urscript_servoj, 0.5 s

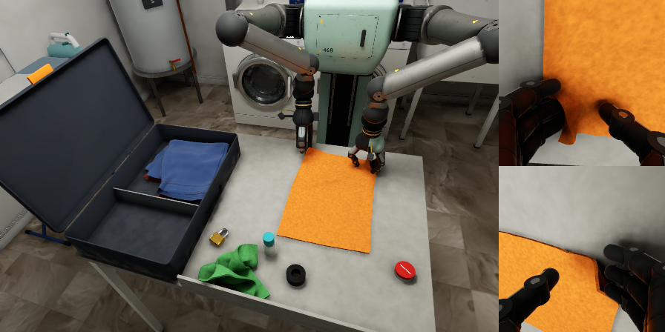R joints 110 16 -124 143 -65 -34 25, 383 -87 54, 41 10 -91, -90 -9 -42, 47, tips 0 -33 145, 23 31 146, 0 31 146, -23 31 146. L joints 108 29 -126 126 -60 -2 -87, 395 143 23, 0 1 -100, 3 -100 -1, 38, tips 0 26 144, 23 -30 146, 0 -29 146, -23 -27 146. Torso joints 685. Base. Camera 1267 105 853, -64 -31 -70, -34 93 -10
servoj([1.9117, 0.2762, -2.1717, 2.4923, -1.1308, -0.5957, 0.4307]) # right
rq_move(161) # right
set_thumb([0.000, -0.033, 0.145]) # right
set_index([0.023, 0.031, 0.146]) # right
set_middle([0.000, 0.031, 0.146]) # right
set_ring([-0.023, 0.031, 0.146]) # right
servoj([1.8861, 0.5052, -2.1976, 2.2049, -1.0421, -0.0414, -1.5148]) # left
rq_move(179) # left
set_thumb([0.000, 0.026, 0.144]) # left
set_index([0.023, -0.030, 0.146]) # left
set_middle([0.000, -0.029, 0.146]) # left
set_ring([-0.023, -0.027, 0.146]) # left
set_torso([0.685])
set_base([0.000, 0.000, 0.0000])

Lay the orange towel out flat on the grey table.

servoj([1.9259, 0.2795, -2.1534, 2.4840, -1.1315, -0.5292, 0.4180]) # right
set_thumb([0.000, -0.034, 0.144]) # right
set_index([0.023, 0.030, 0.146]) # right
set_middle([0.000, 0.032, 0.146]) # right
set_ring([-0.023, 0.032, 0.146]) # right
servoj([1.8870, 0.5206, -2.2046, 2.2093, -1.0409, -0.0456, -1.5271]) # left
rq_move(162) # left
set_thumb([0.000, 0.032, 0.145]) # left
set_index([0.023, -0.031, 0.147]) # left
set_middle([0.000, -0.030, 0.147]) # left
set_ring([-0.023, -0.031, 0.146]) # left
set_base([0.000, 0.000, 0.0005])
